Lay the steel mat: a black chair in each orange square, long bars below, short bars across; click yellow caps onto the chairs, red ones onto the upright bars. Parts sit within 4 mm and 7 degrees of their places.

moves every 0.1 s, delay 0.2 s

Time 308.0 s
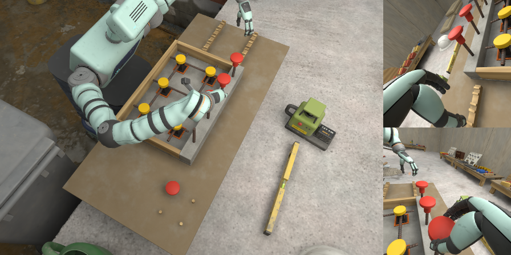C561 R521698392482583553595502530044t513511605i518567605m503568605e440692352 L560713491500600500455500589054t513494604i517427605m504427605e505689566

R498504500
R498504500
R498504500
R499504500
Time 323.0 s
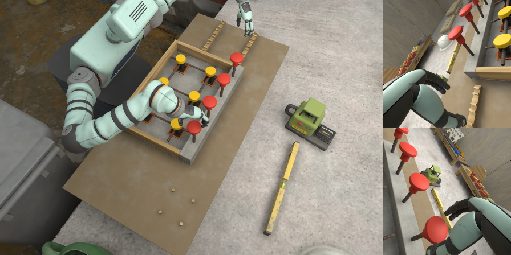C561 R503700366500600499600500503062t513502605i518577606m504576606e414685344 L560713491500600500455500589054t513494604i517427605m504427605e505689566

R493506500
R497505500
R498505500
R499507500
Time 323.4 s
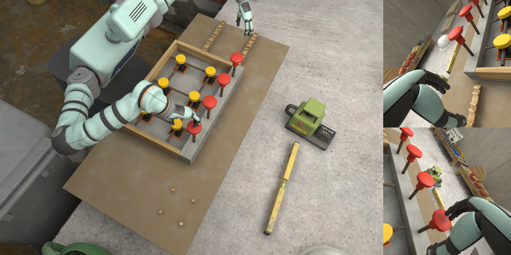C561 R498701366500600500600500503062t513502605i517577606m504576606e410686343 L560713491500600500455500589054t513494604i517427605m504427605e505690566

R499509500
R499512500
R500513499
R500513499i501498500
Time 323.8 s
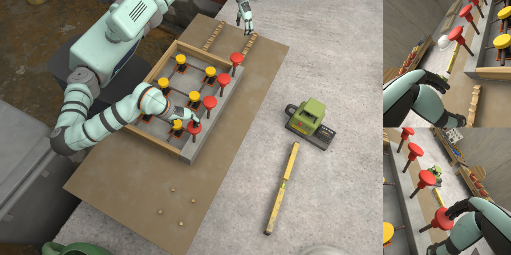C561 R497703367502600500600498503062t513502605i517577606m503577605e408687342 L559712491500600500455500589054t513494604i517427605m504427605e505689566

hold
Ri501497500
Ri501497500m501498502
R500511499t500497500i501500500m501502502
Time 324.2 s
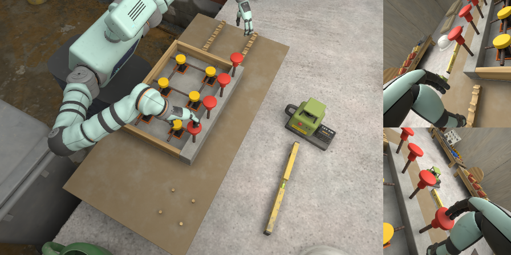C561 R497703366504600500600496503063t513502605i517578605m503577604e408687342 L559713491500600500455500589054t513494604i517427605m504427605e506689566

R500508499t500491500i502507500m501509502
R500503500t500487499i502513499m501516502
R501495500i502514497m501518501
R501487500i500507498m500520500
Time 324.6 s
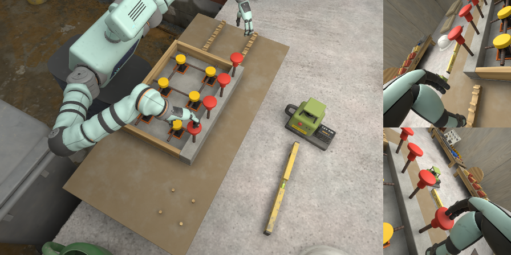C561 R497703366503600500600497503074t513495605i519584605m504578605e408687342 L559713491500600500455500589054t513494604i517427605m504427605e506690566

R497482498i499500500m500509499
R491481496m499498500
R485487489m499494500
R480494480
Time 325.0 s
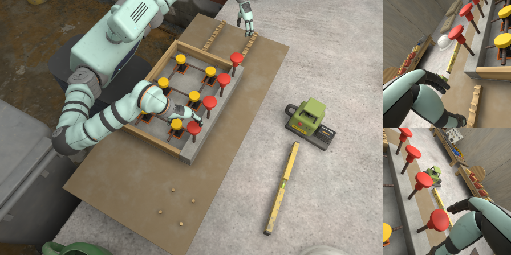C561 R497697365500600500600500503081t513490603i518588604m504596605e409685343 L560713491500600500455500589054t513494604i517427605m504427605e505690566

R476504472500499500500m500497500
R473512468500497500500
R473517465500496501500
R474519464500496501500
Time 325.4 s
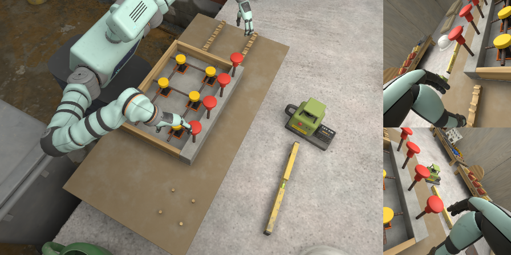C561 R487699354501600500600499505081t513489603i518589604m503590605e398687342 L560712491500600500455500589054t513494604i517427605m504427605e505690566

R478518465500497500500
R482516468500497500500
R486514474
R491513481500499500500
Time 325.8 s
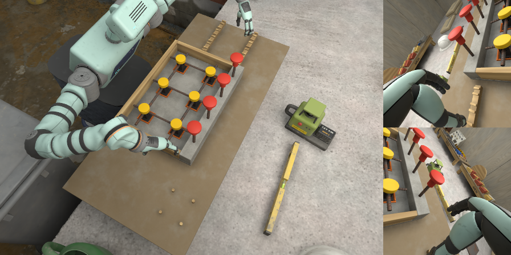C561 R477707338500600500599500511081t513489603i518589604m503590605e386691342 L559712491500600500455500589054t513494604i517427605m504427605e505690566

R495510489
R497506496
R498503499
hold
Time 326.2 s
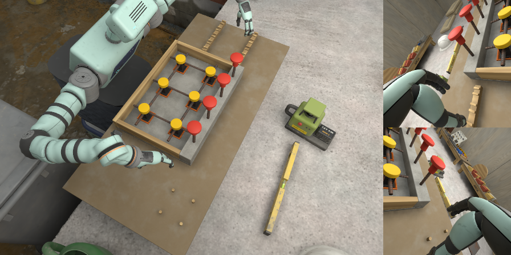C561 R474712332500600501599499512081t513489603i518589604m503590605e383691342 L560712491500600500455500589054t513494604i517427605m504427605e505690566

hold
hold
hold
hold
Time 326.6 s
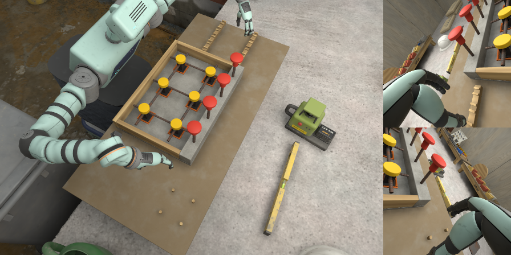C561 R474713332500600500599500511081t513489603i518589604m503590605e383691342 L559712491500600500455500589054t513494604i517427605m504427605e505690566

hold
hold
hold
hold
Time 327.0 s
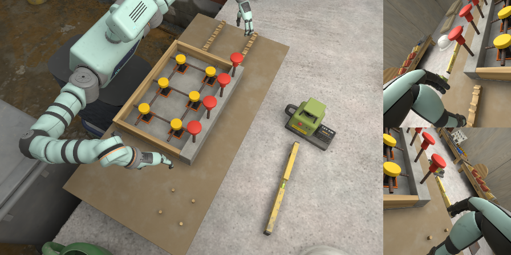C561 R474713332500600500599500511081t513489603i518589604m503590605e383691342 L559712491500600500455500589054t513494604i517427605m504427605e505690566

hold
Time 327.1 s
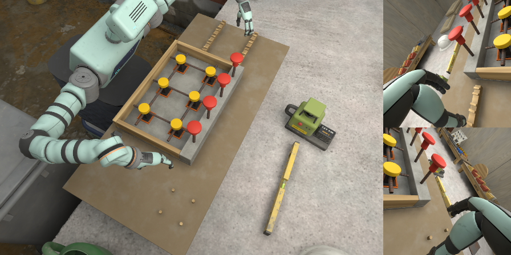C561 R474713332500600500599500511081t513489603i518589604m503590605e383691342 L559712491500600500455500589054t513494604i517427605m504427605e505690566

hold
hold
hold
hold
R499498501
done
